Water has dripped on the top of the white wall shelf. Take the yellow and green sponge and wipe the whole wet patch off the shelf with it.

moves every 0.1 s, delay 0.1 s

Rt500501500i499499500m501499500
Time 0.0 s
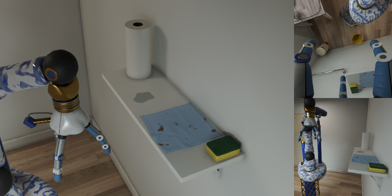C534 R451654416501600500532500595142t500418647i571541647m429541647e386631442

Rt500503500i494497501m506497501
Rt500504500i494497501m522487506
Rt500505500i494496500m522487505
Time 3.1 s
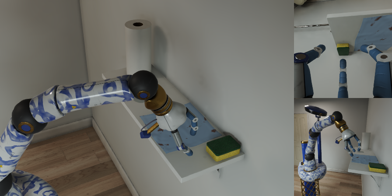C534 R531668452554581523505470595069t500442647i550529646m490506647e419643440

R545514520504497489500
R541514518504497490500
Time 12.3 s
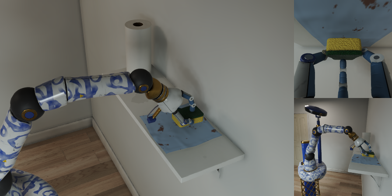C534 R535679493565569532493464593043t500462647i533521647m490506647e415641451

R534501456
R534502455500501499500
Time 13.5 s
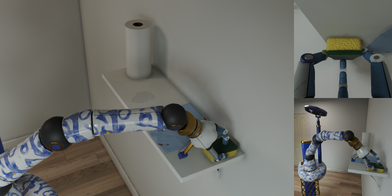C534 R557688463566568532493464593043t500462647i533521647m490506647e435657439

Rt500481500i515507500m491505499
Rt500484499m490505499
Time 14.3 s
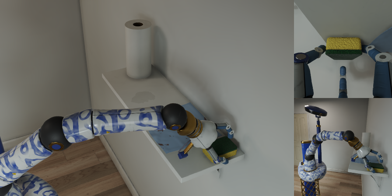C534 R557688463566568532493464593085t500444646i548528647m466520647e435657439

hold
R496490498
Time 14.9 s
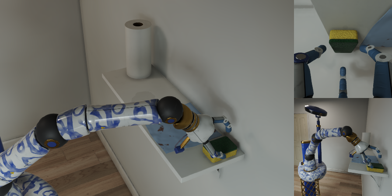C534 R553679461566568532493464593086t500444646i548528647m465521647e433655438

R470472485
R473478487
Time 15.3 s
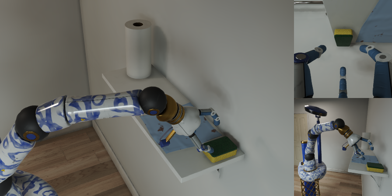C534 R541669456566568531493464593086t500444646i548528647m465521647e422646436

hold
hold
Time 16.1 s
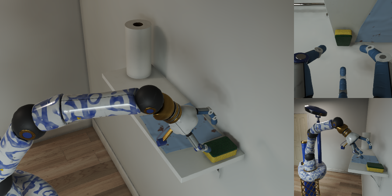C534 R540668455566568532493464593086t500444646i548528647m465521647e420645436

hold
hold
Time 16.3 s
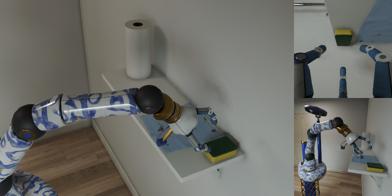C534 R540668455566568532493464593086t500444646i548528647m465521647e420645436

hold
hold
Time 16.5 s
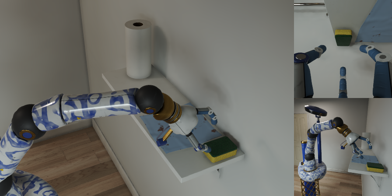C534 R540668455566568532493464593086t500444646i548528647m465521647e420645436

hold
hold
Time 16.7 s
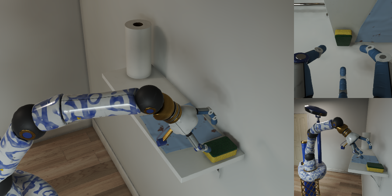C534 R540668455566568532493464593086t500444646i548528647m465521647e420645436

hold
hold
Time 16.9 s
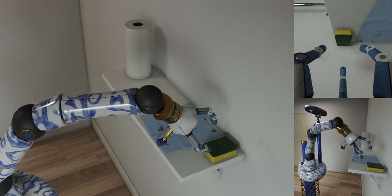C534 R540668455566568532493464593086t500444646i548528647m465521647e420645436

done
